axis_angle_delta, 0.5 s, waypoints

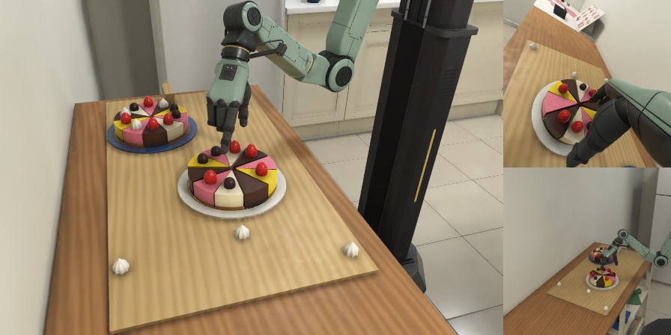R 538 224 108, 0 0 -100, 56 83 0, 81, tips 19 -12 148, 20 125 149, 8 52 89, -14 49 80. Base. Camera 753 1066 579, -25 -80 -55, -96 29 1

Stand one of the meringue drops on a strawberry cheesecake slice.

position: -3.9 10.1 0.7; rotation: -0.58 -0.81 0.13 3.2; gripper: 5.1; thumb: 0.0 2.2 0.0; index: -0.1 -1.9 0.1; middle: 0.0 0.1 0.0; ring: 0.0 0.0 0.0
base: 0.0 0.0 0.0
